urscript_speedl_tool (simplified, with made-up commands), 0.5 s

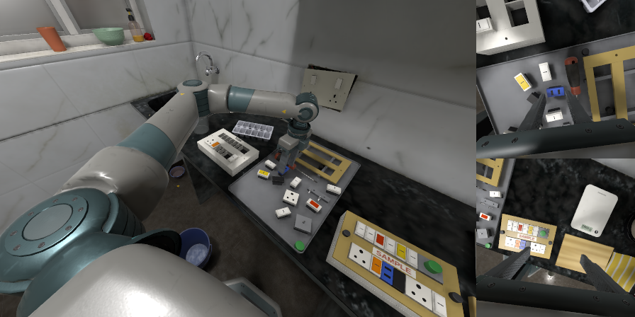R 530 295 31, 0 100 0, 84 0 -55, 128. L 196 486 438, 0 100 0, 77 0 64, 50. Base. Camera 1384, 0 71 71, 100 0 0

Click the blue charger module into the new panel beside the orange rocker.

right: speedl(in_tool([0.000, 0.000, 0.000, 0.00, 0.00, 0.00]), a=5)
right: rq_move(0)
left: speedl(in_tool([0.004, 0.000, 0.006, 0.00, 0.00, 0.01]), a=5)
left: rq_move(155)
set_base([0.000, 0.000, 0.000])
